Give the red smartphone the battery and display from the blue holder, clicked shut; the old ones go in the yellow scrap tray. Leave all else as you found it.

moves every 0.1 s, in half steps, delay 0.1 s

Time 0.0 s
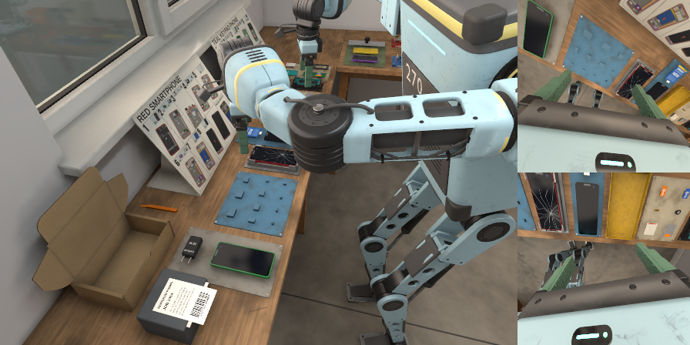C543 R532629502500600500497500600110e589571554 L483628422500600500496500600110e520578355

hold
B496501494
B488503479
B477506461
B470508449
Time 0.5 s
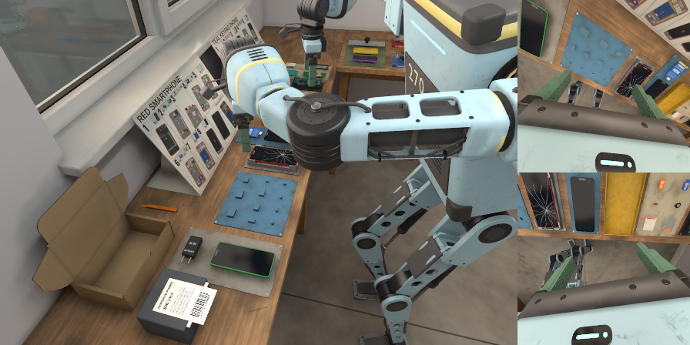C543 R539629505501600499501501600110e595571554 L486629427501600500500500600110e521578357

B469508449
B476506459
B487504477
hold
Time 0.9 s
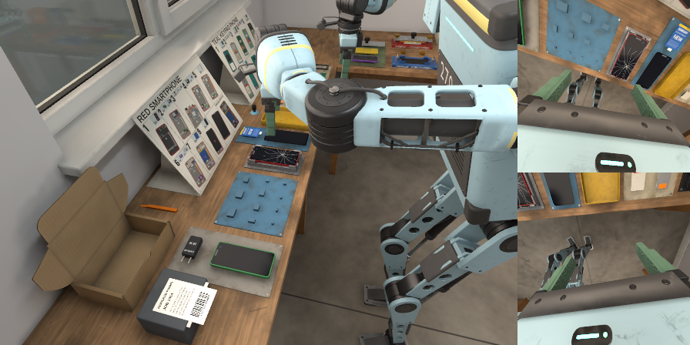C543 R566628510500600499514501599110e628571552 L504628440500600500514500599110e527578367

hold
hold
hold
hold
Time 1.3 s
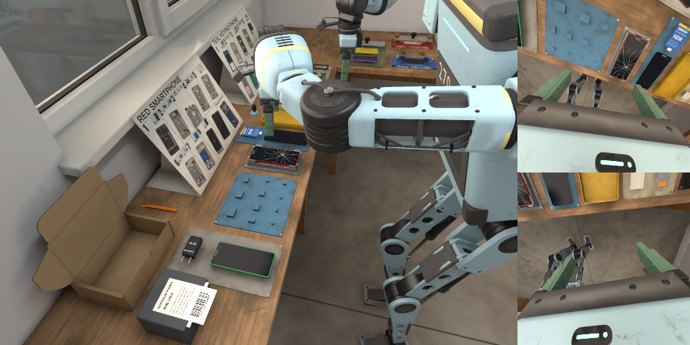C543 R565629510500600499514501599110e630571551 L503629440500600500514500599110e527578367

hold
hold
R495502496500502500463 L499502491
R488504490e483558495 L501500482
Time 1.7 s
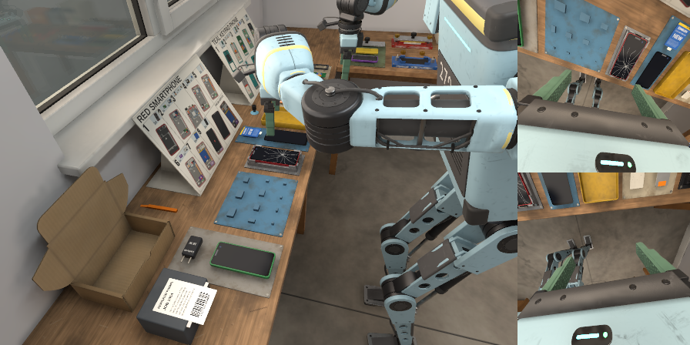C543 R565629510500600500515500599109e630571551 L503628440500600500514500599110e527578367

R481506486e475564492 L501502475
R476508482e464570487 L499502468
R459514469503502499500e438590479 L499504443
R443520455503504499500e413584471 L500506418
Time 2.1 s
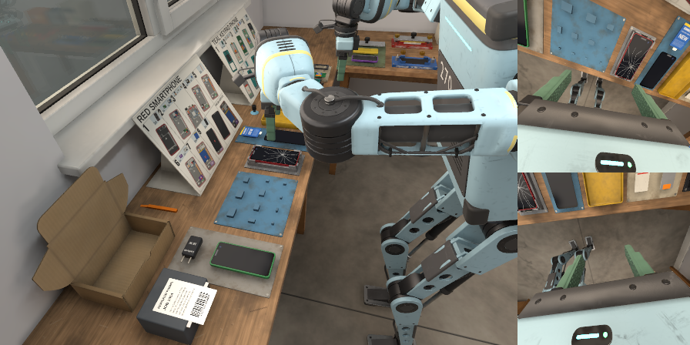C543 R561630507500600499516500599073e626585549 L503629434500600500514500599110e526579361

R427520444e401558469 L497504401
R425526439502504501500e399534467 L499506395
R423530438504506501500e401520467 L502510392
R422530442504504501500e406506465 L500506393
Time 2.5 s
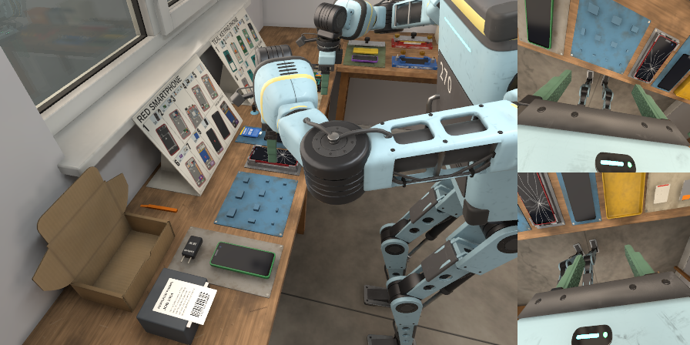C543 R546636494501600501519499598073e605598542 L503630412500600501514499599110e524581341

R423534443502504501500e411500462 L500506391
R425536443502504501500e420508454 L500506393
R425540443502504501500e425522445 L502510392
R425540443502504501500 L500506393
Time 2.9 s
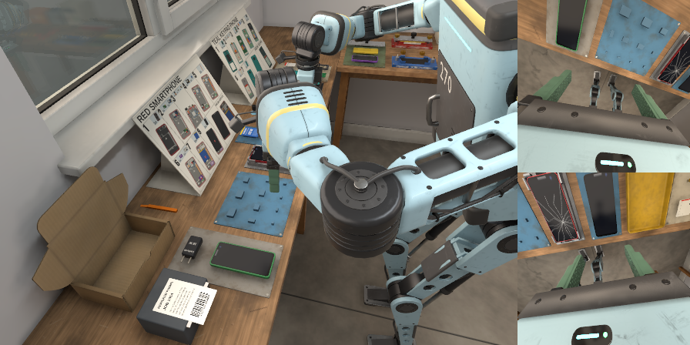C543 R529643481501600503522497598073e586600533 L504632389500600500514500599110e528582319

R427546444502504501500 L500506393
R429548447501504503500 L500506393
R434558448501504503500 L500508391
R439562454502504501500 L500506391
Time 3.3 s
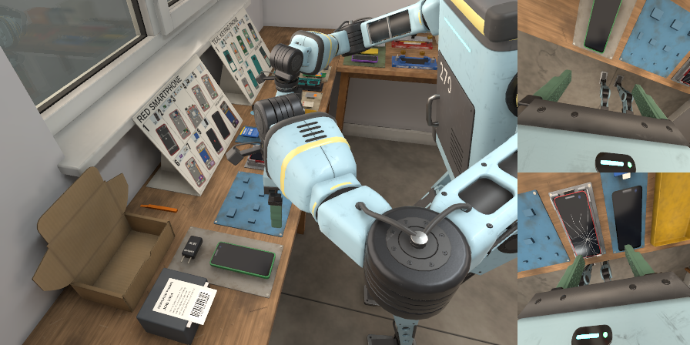C543 R513653469502600504525495597073e572605519 L504633365500600501514500599110e537582299

R450564464 L500506393
R464560474499502502500 L501508394
R481550486 L501508394
R493536496 L501506396
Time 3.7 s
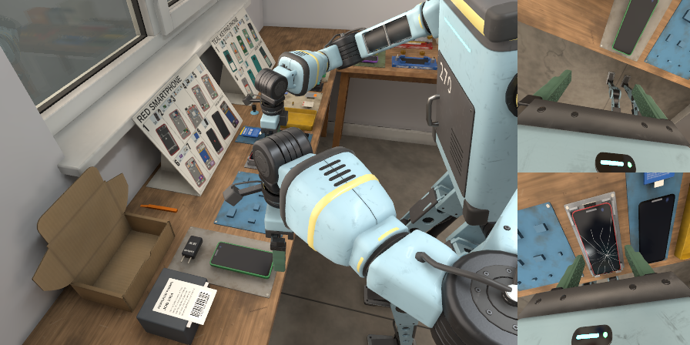C543 R504666461502600505527494596073e564610506 L504635342500600501514499599110e550579283

R498522499 L502504406
R501514498 L500504425
R500506500 L498504447
L499502468
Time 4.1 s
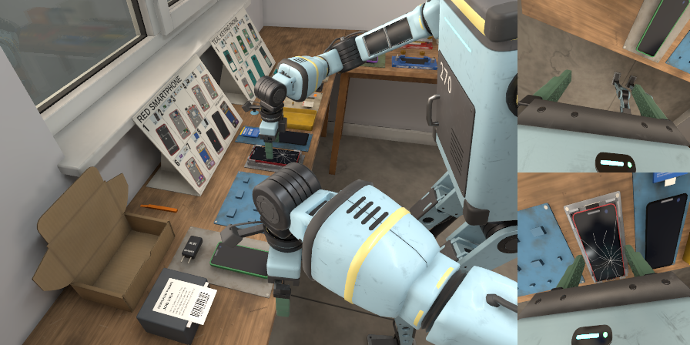C543 R503670461502600505527495596073e565612504 L505636322500600501514499599110e563576272

L500500485
R500500500 L499500496
hold
hold
R503512497
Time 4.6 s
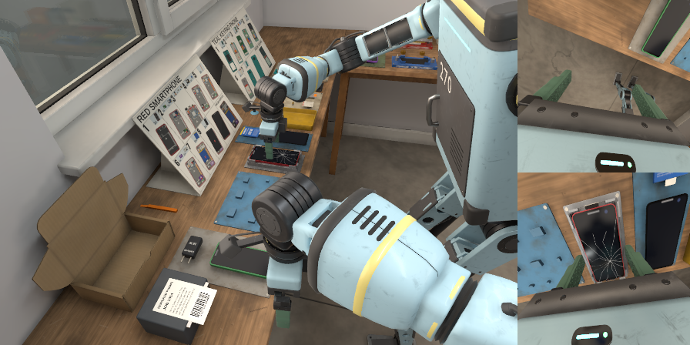C543 R503670461501600505527495596073e565612504 L505636320500600500514500599110e564576272

R506524494
R506526494502500501500
R506520495
R503514499
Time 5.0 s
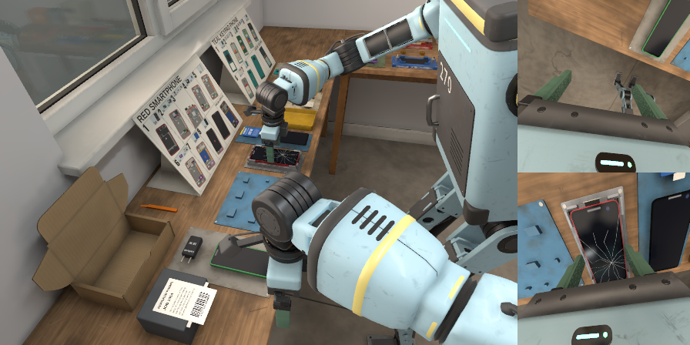C543 R504674460501600505527495596073e565613503 L504636320500600500514500599110e564576272

R502510501
R501504504
R502504507
R500504506
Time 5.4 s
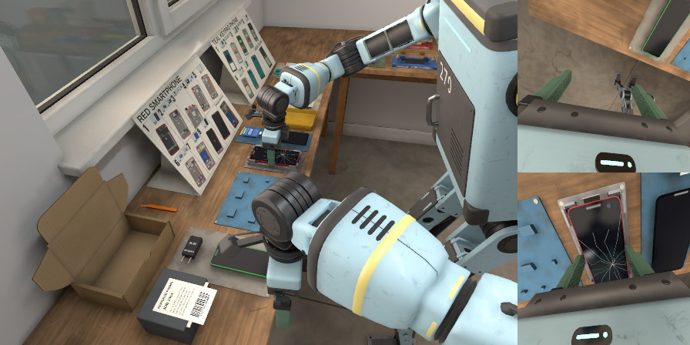C543 R505677460501600506527494596073e566614503 L504636320500600500514500599110e564576272

R501508503
R501508503
R501506503500500500487
R499506502
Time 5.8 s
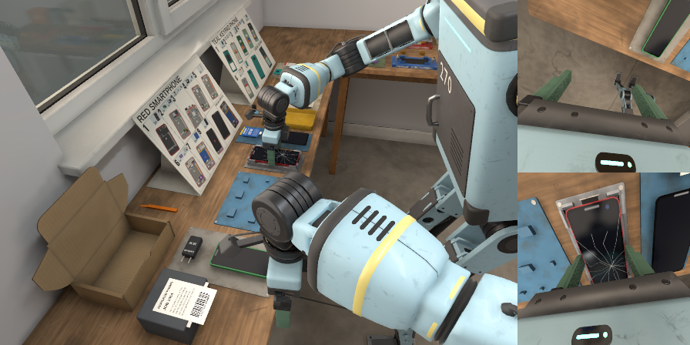C543 R505677460501600505527495596073e566614503 L505636320500600500514500599110e564576272

R499506502
hold
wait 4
R500502500503500499500
R500500500
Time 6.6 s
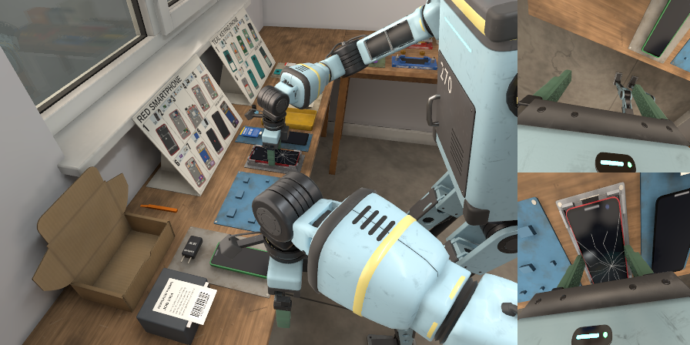C543 R505677460501600505527495596071e566615503 L505636320500600500514500599110e564576272

R500498500505500497500
R500498500507500498500
hold
R500500500500500500510
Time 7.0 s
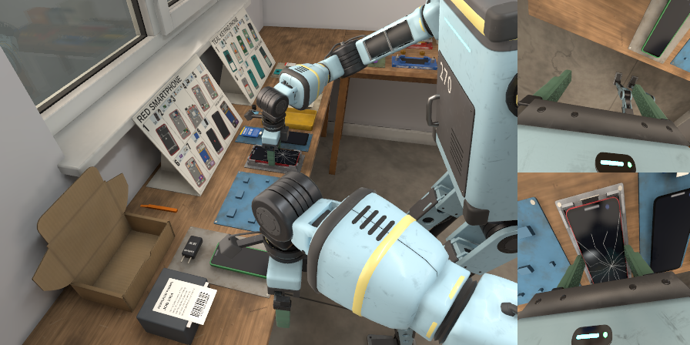C543 R505677460502600509527491596071e565614502 L504636320500600500514500599110e564576272

R500498500493500502503
R500496500486500504500e511496520
R499498502489500503500
R499500502493500502500
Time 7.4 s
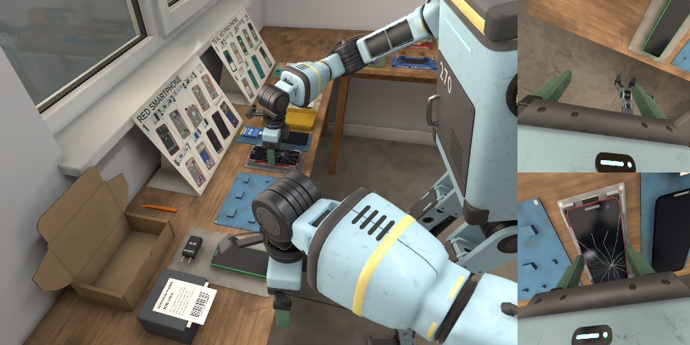C543 R505676461500600502528498596074e567614504 L504636320500600500514500599110e564576272

hold
hold
hold
R502502501500500500486
hold
